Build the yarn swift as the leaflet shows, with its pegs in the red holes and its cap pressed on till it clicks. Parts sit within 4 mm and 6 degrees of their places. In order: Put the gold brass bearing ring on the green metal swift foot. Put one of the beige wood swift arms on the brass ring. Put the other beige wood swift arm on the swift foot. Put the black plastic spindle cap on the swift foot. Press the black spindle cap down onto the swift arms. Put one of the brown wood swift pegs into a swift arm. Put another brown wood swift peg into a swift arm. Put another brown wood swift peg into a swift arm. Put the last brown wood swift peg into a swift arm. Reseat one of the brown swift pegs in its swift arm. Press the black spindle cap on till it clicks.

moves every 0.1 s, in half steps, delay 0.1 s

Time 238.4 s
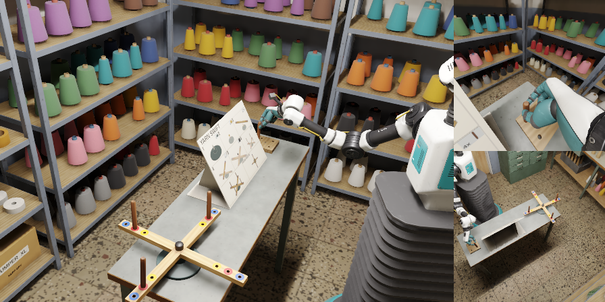C531 R554726688446584495491500600003t515534624i516559625m507545565r490542558l478541553e652718638

R506446494t502516495i503483494m500500498l500501499
R523438473503498501500l500501499
R538436449
R548438435504498501500t502519493i503482492
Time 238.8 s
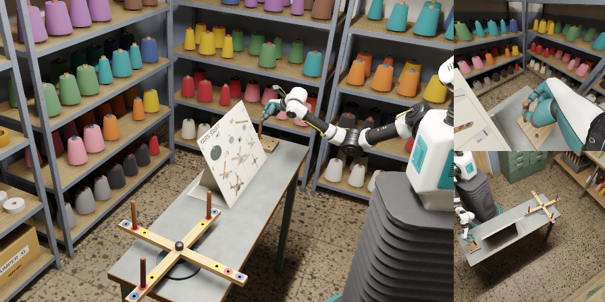C531 R556715685446584495490499600003t516534624i517559625m507545563r490543557l478542551e651716639

R551438432506498500500t502523491i503478490
R551440432504498501500t503526489i504475488
R548444435504498501500t505530486i502472485
R538456449t508532484i502469482
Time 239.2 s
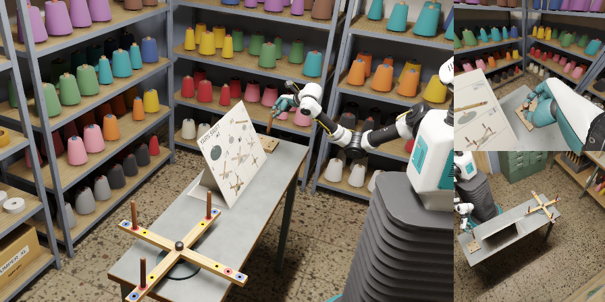C531 R567702672445583498490495599002t512535623i517558625m507545563r490543556l478542551e654719639

R526470464502498499500t509536481i507466480r500501499
R515482480
R506492492t507529487i505472486m500501499
Rt506521492i503479491r499501499l500500499
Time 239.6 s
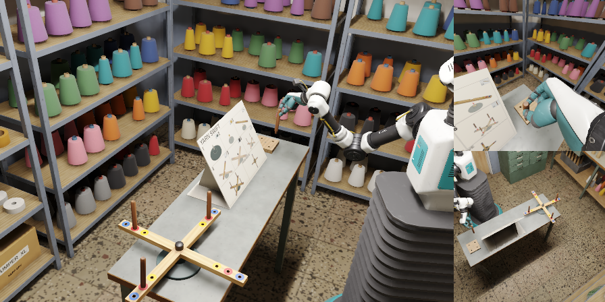C531 R572697666445583499489494599001t513535623i516558625m507545563r490543556l478542551e653720637

Rt506515494i502485494
hold
hold
R501496496
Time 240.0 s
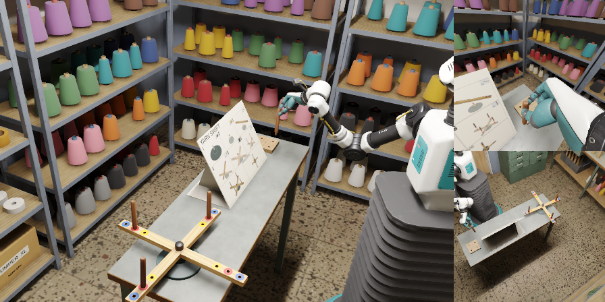C531 R572697666445584499489494599003t518535623i516559625m507546562r489544555l477542550e653720637

R500496494t501516495m500500501r500499500l501500501
hold
hold
hold
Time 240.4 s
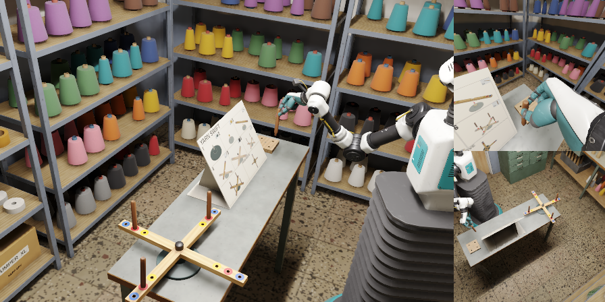C531 R571697665445584499488494599003t518535624i516559625m507545563r489543555l478542551e653720636

R502496499501500502500t500516494i503484494 B500501502
B501504510
B503508521
B505513531
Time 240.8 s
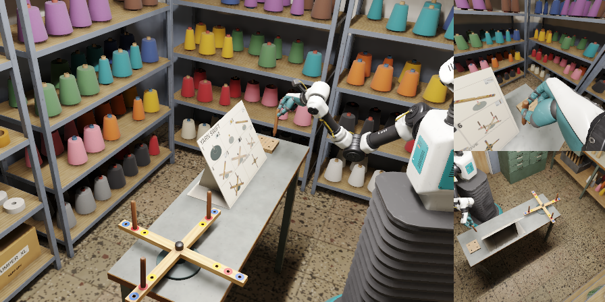C531 R569697663444583497486494599003t518535624i516559625m507546563r490543555l478542551e652720635

B506517541
R498496492t499516495 B507521550
B508524558
B509526564
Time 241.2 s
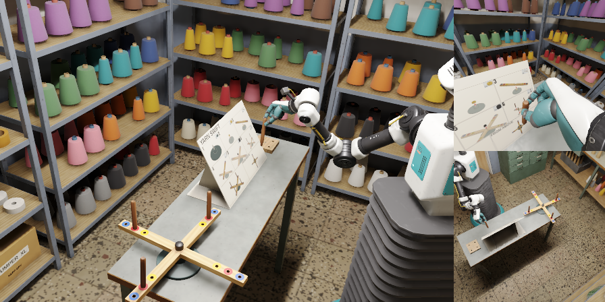C531 R551697636445583490473494596003t516535624i516559625m507546563r490543555l478542551e638720622

B509529571
B509530574
B510532578
B510532579
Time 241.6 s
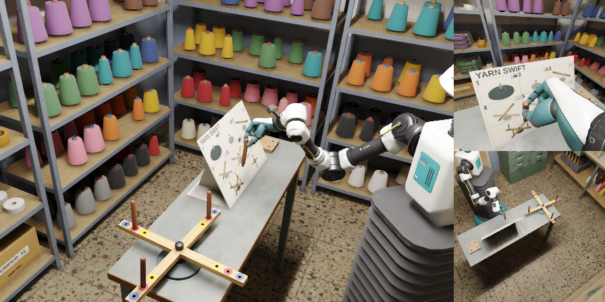C531 R530697591449583478453494588003t515535624i516559625m507546563r490543555l478542551e619720597

B510532578
B510531576
Rt502516494 B509530572
B508528568
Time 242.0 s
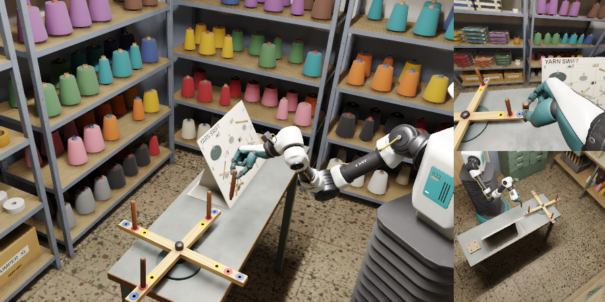C531 R519697531456583466432494573003t515535624i516559625m507546563r490543555l478542551e603720557

B508525561
B507521553
B506518545
B505515536
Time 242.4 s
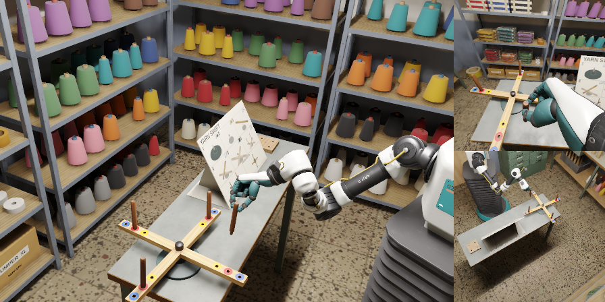C531 R521697496462583460421494561003t515535624i516559625m507546563r490543555l478542551e599720537

B504511526
B502506515
hold
hold
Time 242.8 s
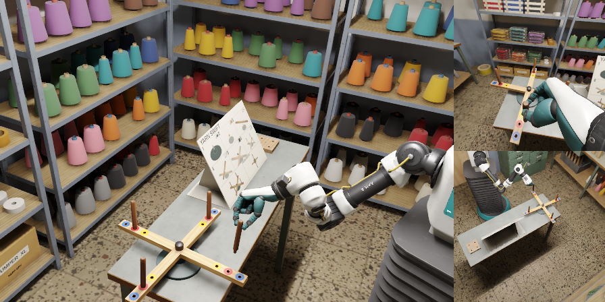C531 R523697480465583457417494556003t515535624i516559625m507546563r490543555l478542551e598720524

hold
hold
hold
Rt503516494
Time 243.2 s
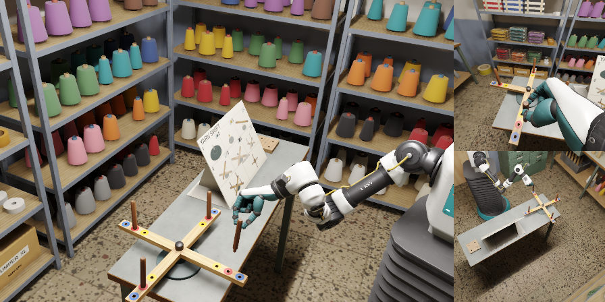C531 R523697481465583457417494556003t515535624i516559625m507546563r490543555l478542551e598720524

hold
hold
R498506499
R492518493
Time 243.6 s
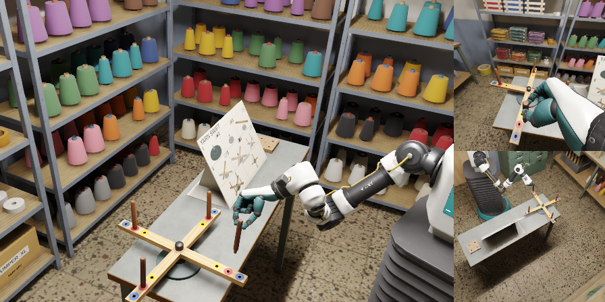C531 R523697481465583457417494556003t516535624i516559625m507546563r490543555l478542551e598720524

R487534487501502503500
R480542486501504503500
R484538488
R487528490
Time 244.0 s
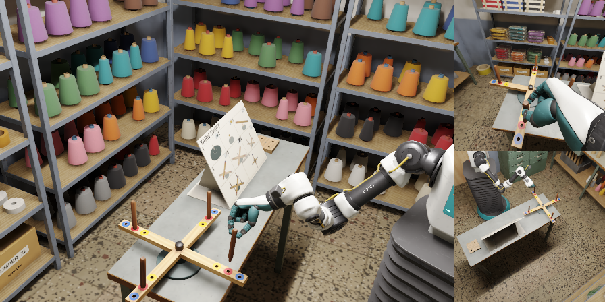C531 R519705479464583458418493557003t516535624i516559625m507546563r490543555l478542551e601723522

R496514495
R501502498
hold
hold
hold
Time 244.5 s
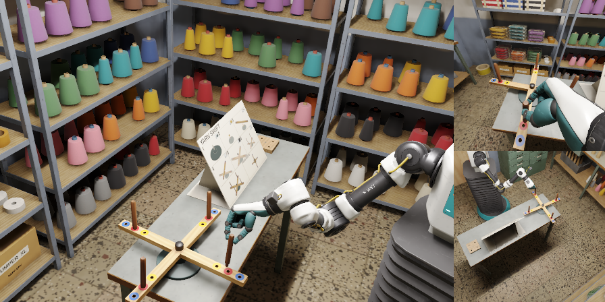C531 R518709478463583458418493557003t516535624i516559625m507546563r490543555l478542551e603724522

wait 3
R505502496502494501500
R507508492503488502500
R508510491503486502500
R508506491502488501500
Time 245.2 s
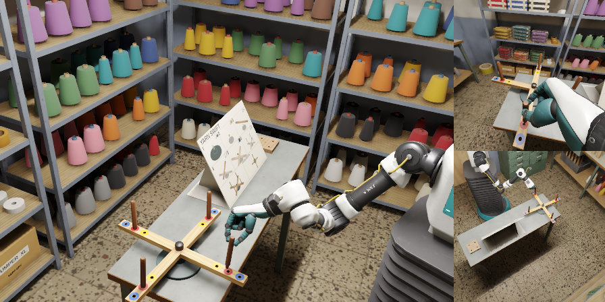C531 R518710477465583457415491553003t516535624i516559625m507546563r490543555l478542551e603725523

R507502492502492501500
hold
hold
hold
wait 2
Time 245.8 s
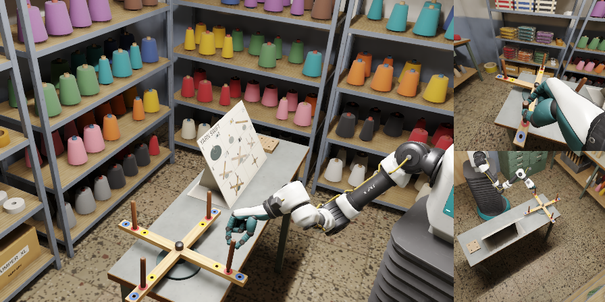C531 R519711476467584457413491548003t516535624i516559625m507546563r490543555l478542551e604725524

hold
R504498500
R504500500
R504504500
R504504500
R503508499
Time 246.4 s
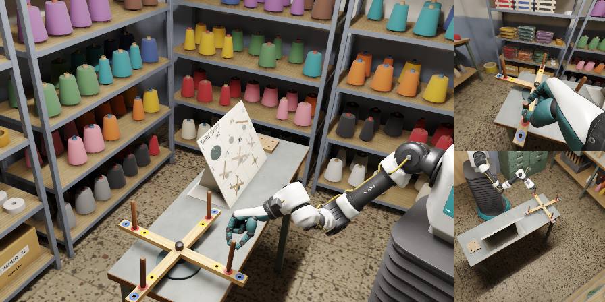C531 R519713476467584457413491549003t516535624i516559625m507546563r490543555l478542551e605726525

R503508499
R503510499
R503510499
R503510499
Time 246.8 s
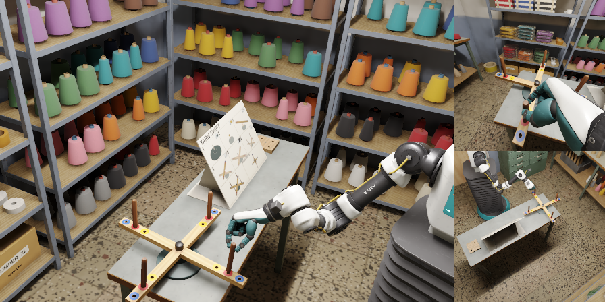C531 R519715476467584457413491549003t516535624i516559625m507546563r490543555l478542551e606727526

R503508499
hold
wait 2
R503500499
R503504499500498500500
